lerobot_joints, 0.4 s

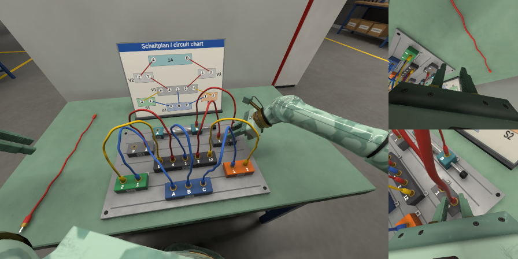R joints 79 34 -84 87 115 -60 -21, 543 -51 69, 10 63 -77, 99 -16 0, 27. L joints 52 131 -67 120 -63 57 108, 271 519 180, 36 -23 -90, 56 83 1, 34. Torso joints 340. Base. Head 12 47. Camera 143 17 495, 66 14 -74, 21 -98 0
{"right_j1.pos": 79.4, "right_j2.pos": 34.2, "right_j3.pos": -84.1, "right_j4.pos": 86.9, "right_j5.pos": 114.8, "right_j6.pos": -60.0, "right_j7.pos": -20.7, "right_grip.pos": 24, "left_j1.pos": 52.0, "left_j2.pos": 131.4, "left_j3.pos": -67.2, "left_j4.pos": 119.5, "left_j5.pos": -62.7, "left_j6.pos": 56.8, "left_j7.pos": 107.5, "left_grip.pos": 30, "t1.pos": 339.9, "forward.pos": 0.0, "left.pos": 0.0, "turn_left.pos": 0.0, "pan.pos": 12.0, "tilt.pos": 47.3}

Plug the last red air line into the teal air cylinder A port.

{"right_j1.pos": 81.1, "right_j2.pos": 37.6, "right_j3.pos": -84.0, "right_j4.pos": 89.7, "right_j5.pos": 117.1, "right_j6.pos": -61.6, "right_j7.pos": -20.5, "right_grip.pos": 24, "left_j1.pos": 52.0, "left_j2.pos": 131.4, "left_j3.pos": -67.2, "left_j4.pos": 119.5, "left_j5.pos": -62.7, "left_j6.pos": 56.8, "left_j7.pos": 107.5, "left_grip.pos": 30, "t1.pos": 339.3, "forward.pos": 0.0, "left.pos": 0.0, "turn_left.pos": 0.0, "pan.pos": 11.9, "tilt.pos": 47.3}
